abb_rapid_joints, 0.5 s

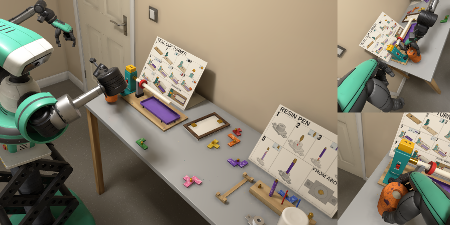R joints 122 14 -119 99 68 -45 107, 533 99 94, -2 35 -94, 100 1 -2, 64, tips 15 8 124, 21 86 126, 4 88 125, -12 83 122, -27 84 109. L joints 146 87 -100 116 111 -85 1, 403 301 313, -1 0 -100, -82 58 1, 37, tips 15 -11 124, 15 -82 125, 6 -43 74, -10 -40 66, -21 -39 59. Torso joints 222. Base. Camera -235 -1183 1068, 55 57 -61, 75 -66 6
T_ROB_R: MoveAbsJ [121.8,14.4,-118.8,99.0,67.5,-45.1,106.7], vmax, fine, tool0;
T_ROB_R: g_MoveTo 63.5;
T_ROB_R: Set_thumb [15.2,8.4,124.5];
T_ROB_R: Set_index [20.7,85.9,125.5];
T_ROB_R: Set_middle [4.0,88.0,125.3];
T_ROB_R: Set_ring [-12.4,83.0,121.7];
T_ROB_R: Set_little [-27.4,84.1,109.2];
T_ROB_L: MoveAbsJ [145.8,86.5,-100.1,116.3,111.3,-84.7,0.6], vmax, fine, tool0;
T_ROB_L: g_MoveTo 36.7;
T_ROB_L: Set_thumb [14.7,-10.9,124.2];
T_ROB_L: Set_index [14.9,-82.0,125.1];
T_ROB_L: Set_middle [6.2,-43.3,73.9];
T_ROB_L: Set_ring [-9.8,-40.3,66.0];
T_ROB_L: Set_little [-21.5,-38.7,59.2];
Set_torso [222.2];
Set_base [0.0,0.0,0.0];

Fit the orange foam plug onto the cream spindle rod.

T_ROB_R: MoveAbsJ [119.7,25.8,-114.9,97.6,85.0,-42.0,105.1], vmax, fine, tool0;
T_ROB_R: g_MoveTo 47.5;
T_ROB_R: Set_thumb [15.2,13.0,124.5];
T_ROB_R: Set_index [20.7,83.6,125.6];
T_ROB_R: Set_middle [4.0,84.9,125.3];
T_ROB_R: Set_ring [-12.4,81.9,121.7];
T_ROB_R: Set_little [-27.4,83.0,109.2];
T_ROB_L: MoveAbsJ [145.7,86.5,-100.2,116.3,111.2,-84.7,0.6], vmax, fine, tool0;
T_ROB_L: g_MoveTo 37.0;
T_ROB_L: Set_thumb [14.9,-10.1,124.1];
T_ROB_L: Set_index [14.9,-81.8,125.1];
T_ROB_L: Set_middle [6.2,-43.4,73.4];
T_ROB_L: Set_ring [-9.9,-40.5,65.4];
T_ROB_L: Set_little [-21.2,-38.7,59.0];
Set_base [-0.1,0.0,0.0];
